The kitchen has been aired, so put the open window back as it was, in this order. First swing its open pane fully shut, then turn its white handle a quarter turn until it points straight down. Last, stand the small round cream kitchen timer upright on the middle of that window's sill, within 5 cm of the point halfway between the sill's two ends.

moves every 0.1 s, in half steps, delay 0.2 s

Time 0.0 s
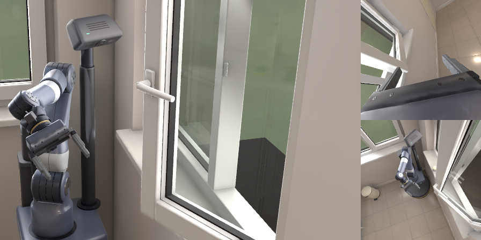C523 R435690613564550441423533445110e407666730

hold
R504492495493496499500
R512482491483492499495
R523466487469486501500
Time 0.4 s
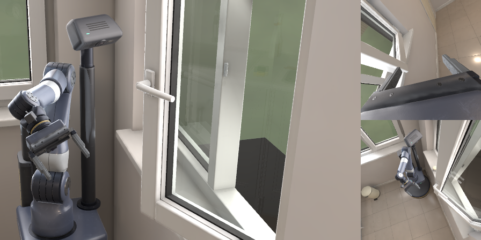C523 R436689613564549441424533444110e407666730

R533450483454478500491
R540440481446474501500
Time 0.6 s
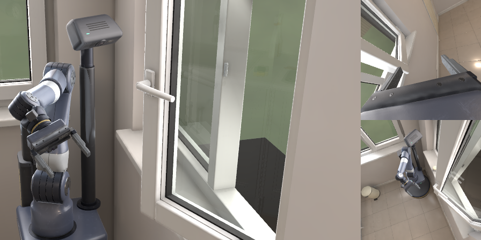C523 R437687612566544440426528439105e407666730

R543436478442472500489
R544432479439472501500
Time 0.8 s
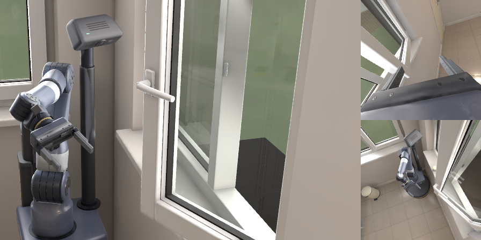C523 R442681610572533439432515428096e406666729

R544432479437472499489
R545434482437470499500
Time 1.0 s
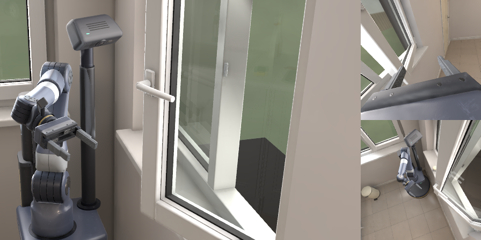C523 R447674607578520441440497420086e405665727

R545434482437470499494
R542436485437470499500
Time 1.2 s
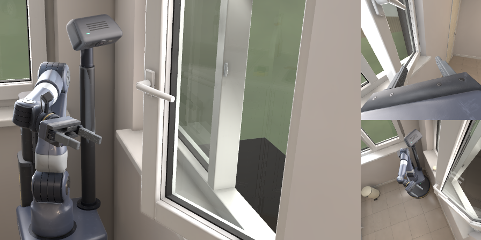C523 R452666605584506447449478417077e404663722

R544436486437470499500
R544438486437470499500
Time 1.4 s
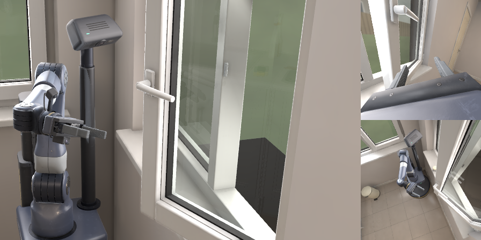C523 R457659603590495456458458419071e403662715

R543440488437470499500
R540440488437470499500
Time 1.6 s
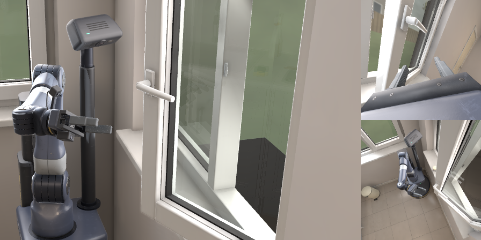C523 R462652602594486469467440427071e403660706

R540440488436470501500
R539444489439472501500
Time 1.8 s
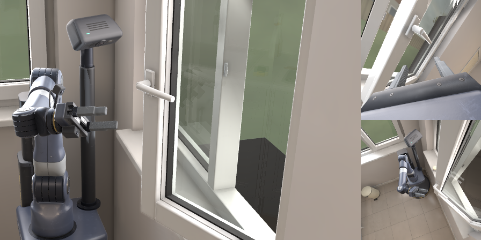C523 R466645600597481484475424440071e403660696

R536450490444474500500
R531458493453478499500
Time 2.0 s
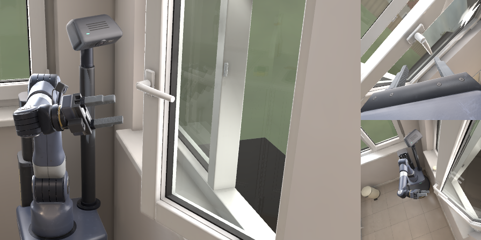C523 R471639599598479499481412457071e405661685

R522472494467484500500
R508484499482490501500
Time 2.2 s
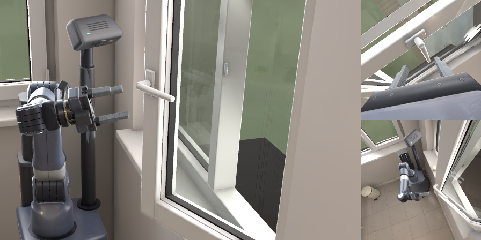C523 R475633598597480513484405475071e406663674

hold
R499498502498500499500
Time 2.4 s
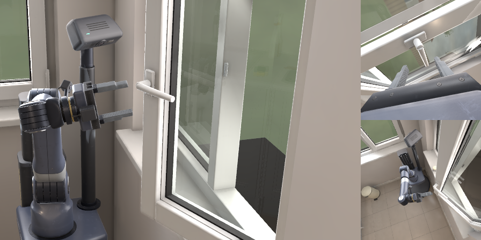C523 R477631597596482520486402484071e408666666

hold
R499498502500500500497
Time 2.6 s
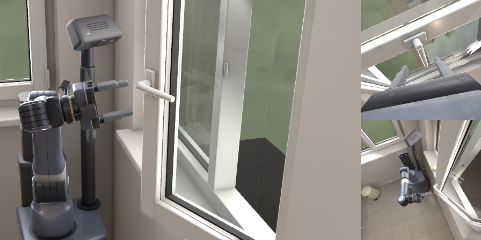C523 R477630597596483521486402485071e408667663

R510496497
R525494491500500500484
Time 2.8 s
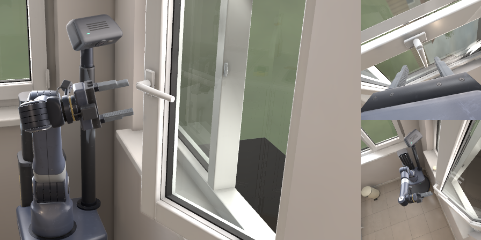C523 R477630597596483521485402486071e408667664

R550490488
R573484484501500498485
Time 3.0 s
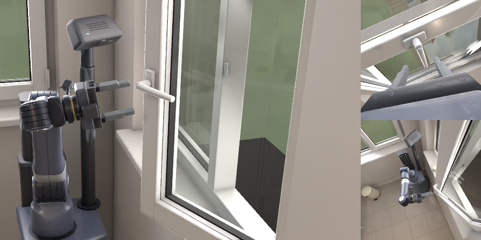C523 R479630597596483521486402486064e409667663

R577484489
R565486497
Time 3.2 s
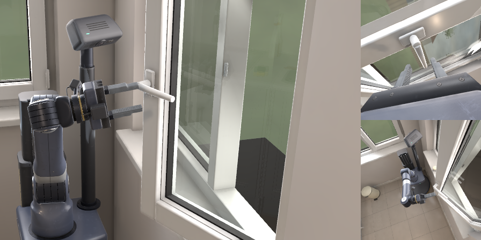C523 R486629595596483522486402486048e411668660

R550488504
R535492507500502500460
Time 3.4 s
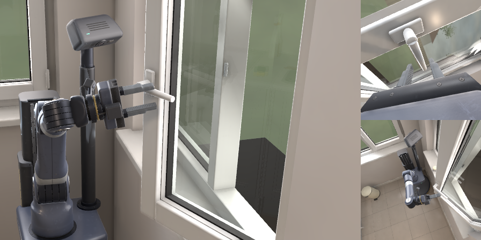C523 R494627594596482522485402485044e415671656

R519494505500500500460
R506496505500500500465
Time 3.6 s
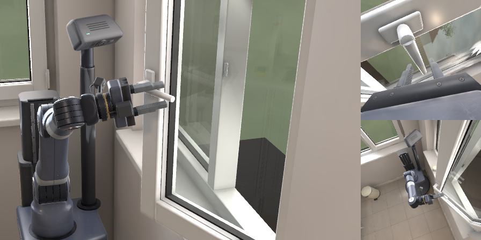C523 R500626594596482522485402485040e418673653

hold
hold
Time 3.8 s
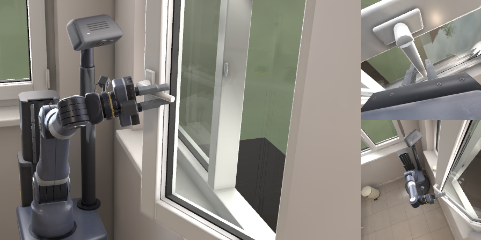C523 R501626594596483522486402485022e419673653

R496500502
hold
